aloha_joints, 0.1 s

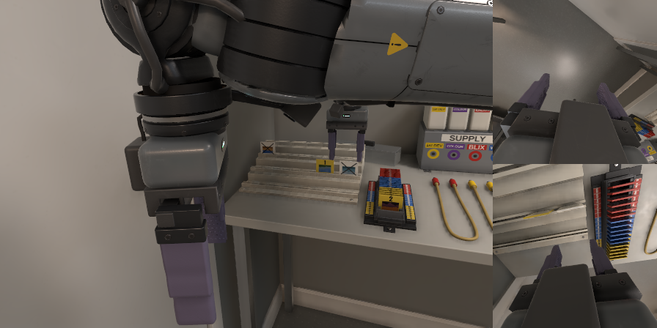R joints 58 71 -110 115 -45 -28 -126, 263 -361 121, 0 0 -100, -93 36 0, 57. L joints 20 -5 1 85 -17 -106 17, 539 199 221, 0 0 -100, 0 -100 0, 94. Torso joints 786. Base. Camera 487 438 397, 4 -94 -34, -100 -2 -6
[0.352, -0.079, 0.018, 1.491, -0.291, -1.853, 0.290, 1.00, 1.019, 1.245, -1.919, 2.000, -0.793, -0.486, -2.192, 0.60, 0.786, 0.000, 0.000, 0.000]

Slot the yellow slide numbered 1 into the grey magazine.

[0.352, -0.079, 0.017, 1.490, -0.291, -1.853, 0.291, 1.00, 1.030, 1.283, -1.900, 1.885, -0.775, -0.379, -2.308, 0.60, 0.786, 0.000, 0.000, 0.000]
